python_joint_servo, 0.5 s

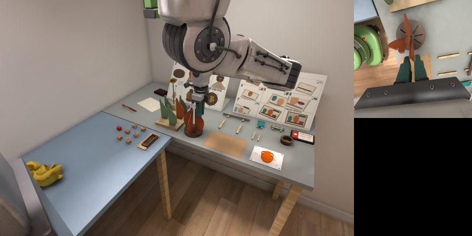R joints 21 67 -103 101 -115 83 -18, 660 238 935, 0 0 -100, 98 21 0, 13. Torso joints 568. Base. Camera 10 -271 1452, 58 60 -55, 71 -71 -4
arm.servo_j([0.366, 1.173, -1.798, 1.770, -2.011, 1.446, -0.308])
arm.gripper.move(0.013)
torso.move(0.568)
base.move(0.000, 0.000, 0.000)

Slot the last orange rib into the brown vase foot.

arm.servo_j([0.178, 1.229, -1.663, 1.683, -1.924, 1.523, -0.265])
arm.gripper.move(0.023)
